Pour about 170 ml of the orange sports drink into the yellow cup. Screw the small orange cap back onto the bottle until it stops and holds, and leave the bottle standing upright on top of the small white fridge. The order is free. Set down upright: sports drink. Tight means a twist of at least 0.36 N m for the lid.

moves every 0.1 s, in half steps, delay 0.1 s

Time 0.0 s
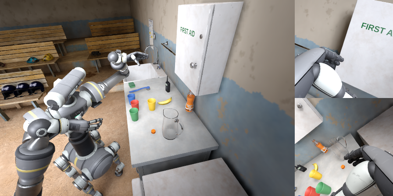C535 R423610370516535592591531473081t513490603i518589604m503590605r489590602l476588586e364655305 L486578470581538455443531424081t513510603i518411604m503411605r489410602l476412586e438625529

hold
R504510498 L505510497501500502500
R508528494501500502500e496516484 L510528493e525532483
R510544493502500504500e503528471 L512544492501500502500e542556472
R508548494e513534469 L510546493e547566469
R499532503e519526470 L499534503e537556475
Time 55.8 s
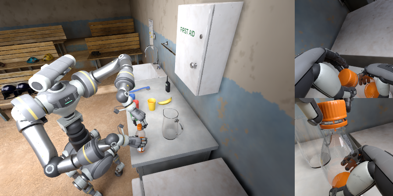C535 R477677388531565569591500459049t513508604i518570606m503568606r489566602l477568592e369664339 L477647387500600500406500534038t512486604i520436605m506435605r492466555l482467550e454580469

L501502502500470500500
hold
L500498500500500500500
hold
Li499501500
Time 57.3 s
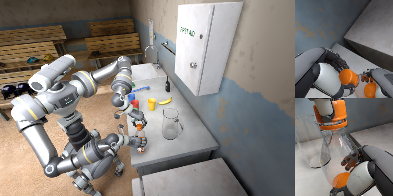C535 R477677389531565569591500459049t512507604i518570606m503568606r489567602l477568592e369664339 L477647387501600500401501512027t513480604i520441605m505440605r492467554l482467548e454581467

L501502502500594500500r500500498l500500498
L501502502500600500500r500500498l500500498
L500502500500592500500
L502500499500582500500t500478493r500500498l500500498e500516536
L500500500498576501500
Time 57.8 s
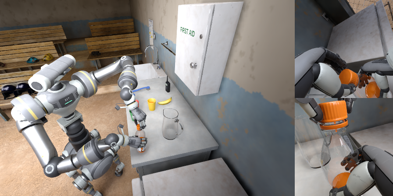C535 R477677389531565569591500459049t512507604i518570606m503568606r489567602l477568592e369664339 L477648387500600500437500577027t514481604i520441605m505441605r492467551l482467545e455586482

L500500500497574499500
L502500499499574498500r500499499l500499499
L502500499499568498500
L500500500500552500500
R500500500 L500500500500500500500r500499499l500499499
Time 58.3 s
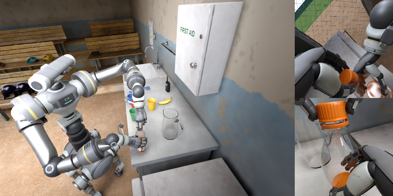C535 R477677389531565569591500459049t513508604i518570606m503568606r489567602l477568592e369664339 L477648386500600499498501600027t513481604i520441605m505440605r492466548l482466543e458594485

hold
hold
hold
Li499511497m500511496r499499499
Lt502480494
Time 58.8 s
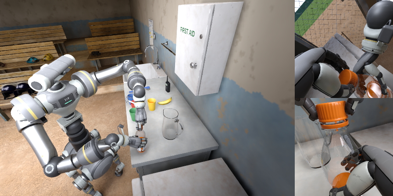C535 R477677389531565569591500459049t513508604i518570606m503568606r489567602l477568592e369664339 L477648386500600499498501600027t511480604i520442605m505440605r492465548l482465543e458594485

Lt501490498i499505499m500505498
Lt499500500i499500500m499500500r501501501
Lt500501500i500499500m500499500
Li500499500m500499500
Li500499500m500499500
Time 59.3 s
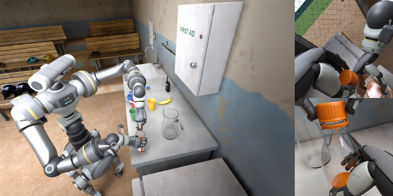C535 R477677389531565569591500459049t513508604i518570606m503568606r489567602l477568592e369664339 L477648386500600499498501600030t511483604i520441605m505439606r492465548l482465543e458594485

Lt500501500i500498500m500498500
Lt500504500i500495500m500496500
Lt500504500i500496500
Lm500498500r500500501l500501501
Lt501501500r499501503
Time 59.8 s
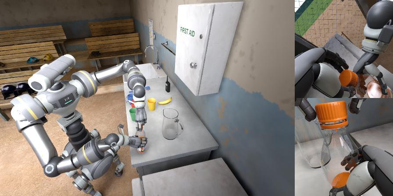C535 R477677389531565569591500459049t512508604i518570606m503568606r489567602l477568592e369664339 L477648386500600499498501600038t511486604i520436605m505435606r492465548l482465543e458594485

L500500500500482500500t501500500m500501500l500502504
L500500500500454500500t501499500r500501505
L497500499500438500500r500500504
L497500499500432500500l501500501
L500500500500430500500r500500502l501500501e490466480
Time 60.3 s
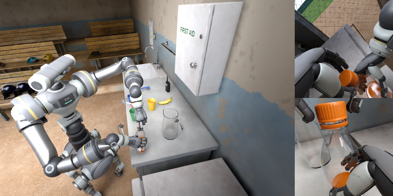C535 R477677389531566569591500459049t512508604i518570606m503568606r489567602l477568592e369664339 L477648386500600499471501596038t512486604i520436605m505435606r492467553l482467547e455587484

L502500499500428500500l500500501e500492478
L502502499500420500500l500500501
L501500497500410500500l500500501
L498498496500404500500l500500501e499486431
L499500498498408501500l500500501e507510438
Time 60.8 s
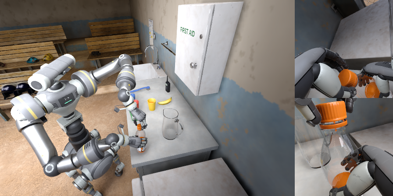C535 R477677389531566569591500459049t512508604i518570606m503568606r489567602l477568592e369663339 L477648386501600500415501553038t512486604i520436605m505436606r492467555l482467548e454580475

L501502502498442501500l500500502
L501498502500478500500
hold
hold
hold
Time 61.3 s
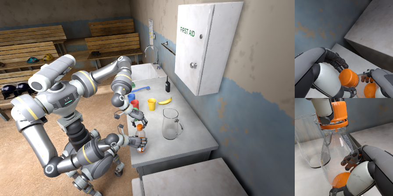C535 R477677389531566569591500459049t512508604i518570606m503568606r489567602l477568592e369664339 L477647386501600500401501512038t512486604i520436605m505436606r492467555l482467550e454581466

L502502499
Lt501497500i500504500m501504500
Lt501495500i500505500m501506500
Li500505500m500506500
Lt500496500i500505500m500501499
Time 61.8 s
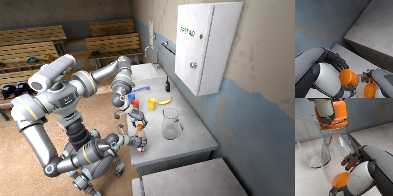C535 R477677389531565569591500459049t512507604i518570606m503568606r489567602l477568592e369664339 L477648386501600500401501512033t513484604i520439605m506438606r492467555l482467550e454581466

Lt500501500i500503500
Lt501486497i499507498m500509497r500499499l501500499
Lt503472491i498513496m499516495r500500498l501500498
Lt503472490i498513496r500500497
Lt503472490i498513496l501500498
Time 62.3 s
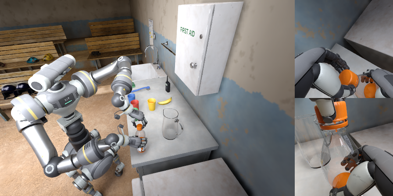C535 R477677389531565569591500459049t512507604i518570606m503568606r489567602l477568592e369664339 L477648386501600500401501512028t513482604i520442605m505441605r492466554l482467549e454581466

Lt503473491m500515495r500500498l500500498
L500500500500508500500r500500498l500500498
L500500500500524500500r500500498l500500498
L500500500500536500500e506512533
L500500500500540500500t501473490m500514495r500500498l500499498
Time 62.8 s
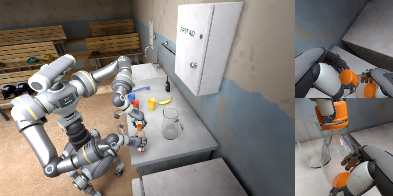C535 R477677388531565569591500459049t512508604i518570606m503568606r489567602l477568592e369664339 L477648386501600500402501520027t514481604i520442605m505441605r492467551l482467546e454581468

L500500500500540500500
L500500500500540500500
L500500500498540501500r500499499l500499499
L500500500498540501500
Rt501518499i499499500m501485496 L500500500500540500500
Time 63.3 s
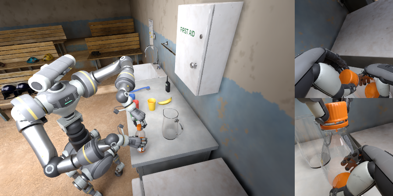C535 R477677388531565569591500459049t512508604i518570606m503568606r489567602l477568592e369664339 L477648386500600500416501554027t514481604i519442605m505441605r492466549l482466544e455584477

L500500500499540498500t499473491r499499499l500499499
L500500500499542498500
L500500500500542500500e504520521
L500500500500540500500
L502500499500540500500
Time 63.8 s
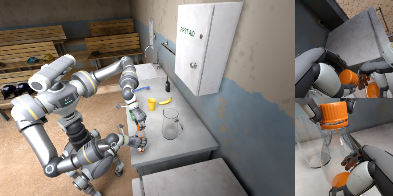C535 R477677388531566569591500459049t513507605i517570606m504568606r489567602l477568592e369664339 L477648386501600499442501582027t513481604i519442605m505441606r491465547l482465543e456587483

L500498500500540500500i499513496r500499499
L500500500500540500500e503512505
Rt498518498 L500500500500534500500e501504502
L500498500500524500500
L500498500500518500500
